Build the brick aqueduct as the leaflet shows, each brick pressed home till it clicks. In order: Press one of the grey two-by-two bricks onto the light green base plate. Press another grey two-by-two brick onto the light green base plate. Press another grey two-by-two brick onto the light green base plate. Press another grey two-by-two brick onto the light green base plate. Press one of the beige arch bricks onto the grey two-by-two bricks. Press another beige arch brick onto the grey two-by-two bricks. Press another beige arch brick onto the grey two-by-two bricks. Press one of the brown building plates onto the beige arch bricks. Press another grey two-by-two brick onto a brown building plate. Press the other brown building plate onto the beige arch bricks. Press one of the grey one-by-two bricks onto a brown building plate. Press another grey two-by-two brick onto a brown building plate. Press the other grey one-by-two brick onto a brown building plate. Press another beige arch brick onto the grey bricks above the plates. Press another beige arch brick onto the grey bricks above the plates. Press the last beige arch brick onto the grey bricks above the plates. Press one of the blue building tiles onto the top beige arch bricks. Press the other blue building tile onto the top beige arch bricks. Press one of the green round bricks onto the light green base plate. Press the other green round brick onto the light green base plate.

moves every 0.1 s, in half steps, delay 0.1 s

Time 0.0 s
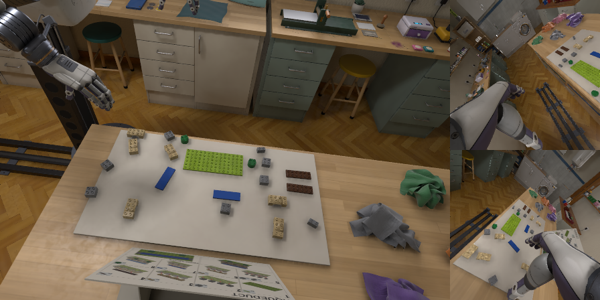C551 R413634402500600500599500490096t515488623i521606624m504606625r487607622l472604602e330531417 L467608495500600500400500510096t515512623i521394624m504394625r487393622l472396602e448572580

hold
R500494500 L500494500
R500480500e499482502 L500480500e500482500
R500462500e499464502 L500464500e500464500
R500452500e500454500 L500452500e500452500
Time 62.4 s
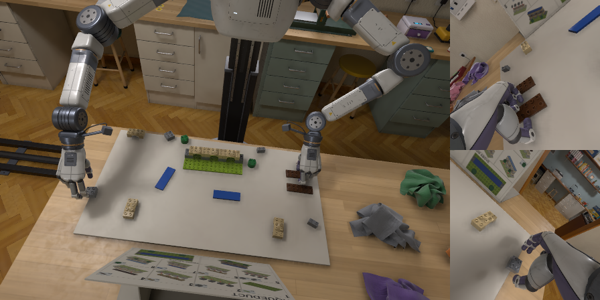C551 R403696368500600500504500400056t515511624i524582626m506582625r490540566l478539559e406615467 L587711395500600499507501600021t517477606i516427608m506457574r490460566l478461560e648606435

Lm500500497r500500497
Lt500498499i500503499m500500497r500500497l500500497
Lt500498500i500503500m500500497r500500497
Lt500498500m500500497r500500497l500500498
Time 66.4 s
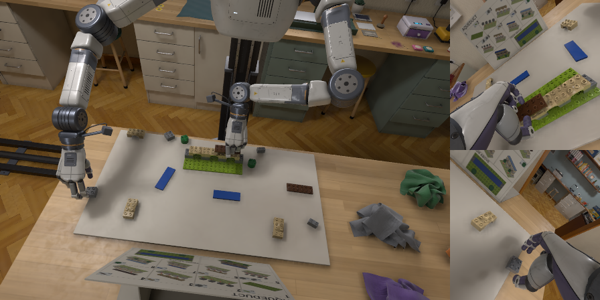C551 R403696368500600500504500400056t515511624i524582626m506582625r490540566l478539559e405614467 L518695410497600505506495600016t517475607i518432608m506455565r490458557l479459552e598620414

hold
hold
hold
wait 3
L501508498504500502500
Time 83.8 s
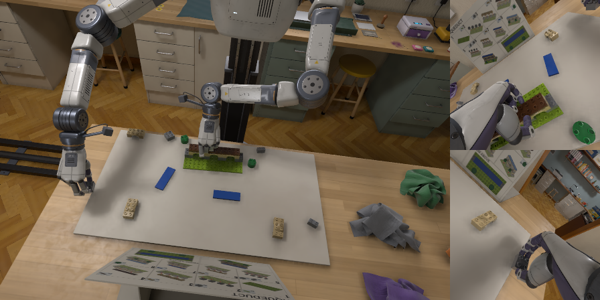C551 R403697368500600500504500400026t516524624i524564626m507566625r490543556l478542551e406615467 L494699413495600507503493600016t518474606i518432607m506456564r490458558l478460553e576626418

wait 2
L500500500t499498500i500502500
Lt501500500i500501500
Lt500502500i500498500
L500498500498502499500t500504500i500496500l500499500
L497496501494502495500
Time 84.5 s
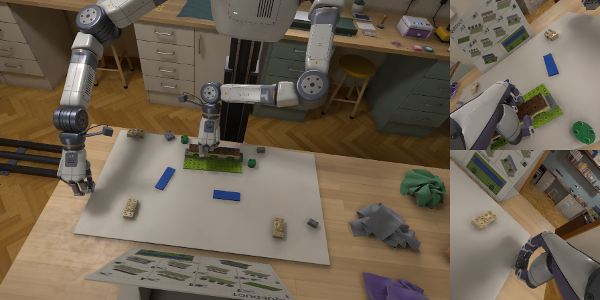C551 R403697368500600500504500400026t516524624i524564626m507566625r490543556l478542551e406615466 L494699413495600507503493600017t518475606i518431607m506456564r490458557l478461553e576626418

L495490502486504492500t499503500m500500502r500500502l501500502e482504505
L497482503488504492500i499499500m500501506l501501503e490508507
L499478502m500501507r500501506l501502503e502508505
L500484500m500500506l501501503
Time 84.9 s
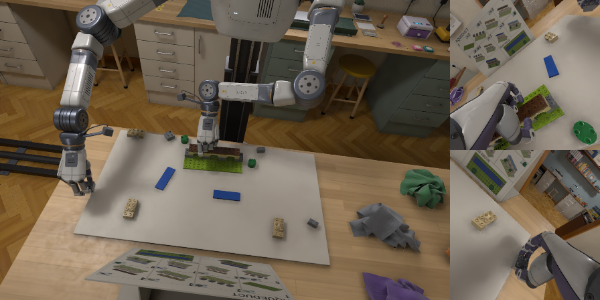C551 R403697368500600500504500400026t516524624i524564626m507566625r490543556l478542551e406615467 L494697413500600501505499600022t517479606i517428607m506456567r490458559l478461555e574627419

L501494498m500500504r500501505
Lr500500502
Lr500500502l500500501
hold
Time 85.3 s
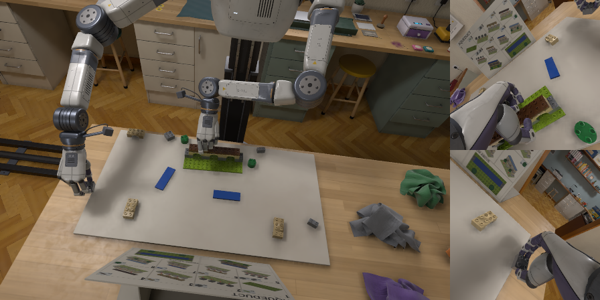C551 R403697368500600500504500400026t516524624i524564626m507566625r490543556l478542551e406615467 L494695413500600500505500600022t517479606i517427607m506457573r490459565l479462558e574627419

Lt501488500i502511500m500500501l500499502
Lt500496499i501503499m500499500l500499501
Lt500498500i500503500l500499501
L500502500t500495500i500504500
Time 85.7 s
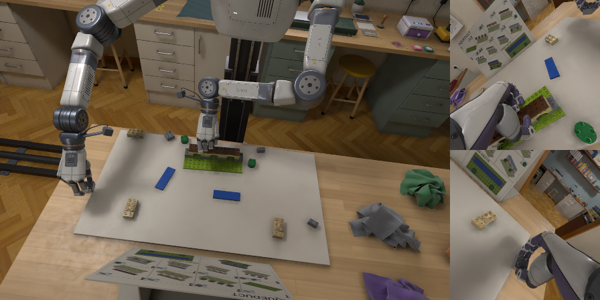C551 R403697368500600500504500400026t516524624i524564626m507566625r490543556l478542551e406615467 L494694413500600500505500600012t517472606i518434607m506457574r490459566l479461559e574627419

Li500504501m500500501
Lt500498500i500504500
Lt500499500i500503500
hold
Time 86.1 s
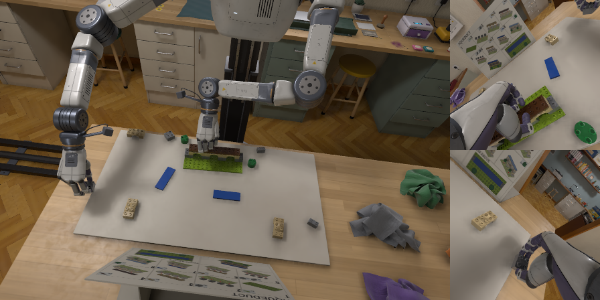C551 R403697368500600500504500400026t516524624i524564626m507566625r490543556l478542551e406615467 L494695413500600500505500600008t517469606i518436608m506456574r490459566l479461560e574627419

Li500501500
Lt501495497i501506497m500500498r500500498l500500499
Lt500499500i500501500m499500500r500501500l501500500
Rt502530490i498483494m499488495 L500502500t500498499i500503499m500500499l500500499
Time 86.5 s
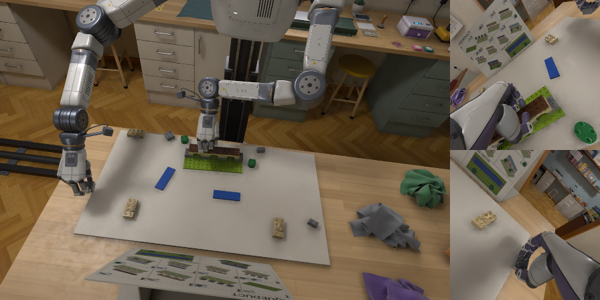C551 R403697368500600500504500400026t516524624i524564626m507566625r490543556l478542551e406615467 L494695413500600500505500600003t518466605i518441606m506456573r490459565l479461559e574627419

L500504500t500501502i499497502m500500501l500500501
Lt500501501
hold
hold
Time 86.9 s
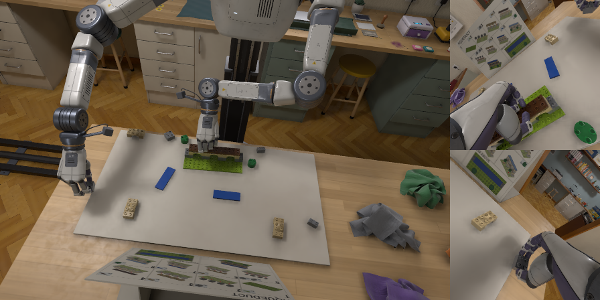C551 R403697368500600500504500400026t514524624i524564626m506566625r490543556l478542551e406615467 L494695413500600500505500600004t517467606i518439608m506456574r490460566l479461560e574627419

L500506500
L500514500
L501524503
L500532504
Rt504530490 L502540505
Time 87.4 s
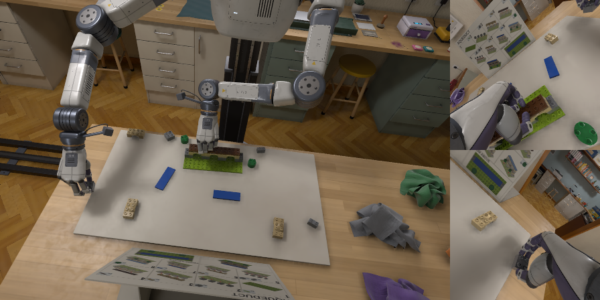C551 R403696368500600500504500400026t514524624i524564626m506566625r490543556l478542551e406615466 L494697412499600500505500600004t517466605i518439606m506456574r490460566l479461560e574629420

L502544505e500526520
L503544503t500500502i499499502l500500499e503530523
L503546503t501498501i500502502m500500498r500499498l500500498e503530523
L503544503t501496501i500504502m500500497r500500497l501500497
